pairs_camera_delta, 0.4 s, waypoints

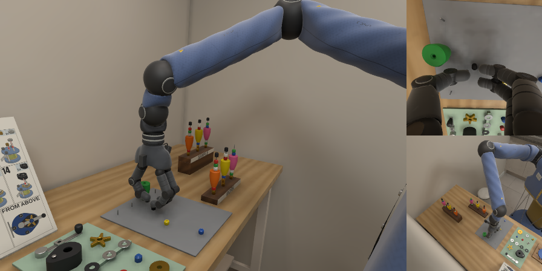R -149 193 757, -6 97 22, 88 16 -45, 15, tips 0 -19 159, 15 18 160, -15 18 160. Base. Camera 393, 7 -97 -22

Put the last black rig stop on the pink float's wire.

position x=-2 y=+23 z=+6 rotation rx=+0.0 ry=+0.0 rz=+0.1 grip=-1 thumb thumb_x=+0 thumb_y=+1 thumb_z=+0 index index_x=+0 index_y=+0 index_z=+0 middle middle_x=+0 middle_y=+0 middle_z=+0 | base forward=+0 left=+0 turn_left=+0.0
